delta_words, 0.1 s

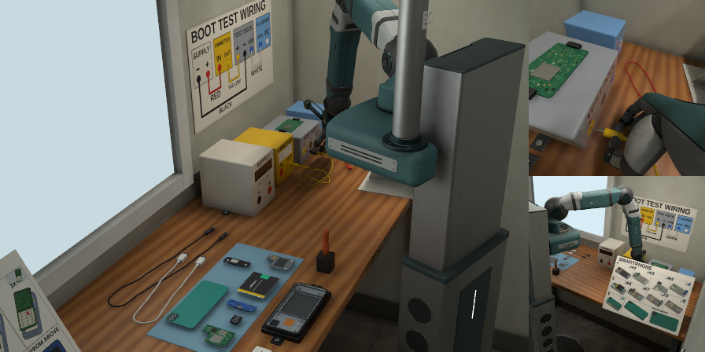R 129 906 1949, -53 84 -4, 53 37 77, 0, tips 17 35 106, 19 55 107, 6 45 63. Base. Camera 1755, -2 45 89, 100 4 0

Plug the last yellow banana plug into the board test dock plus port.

R left 3 away 1 tipaway 0t502515491i503486491m500500500 B500500500
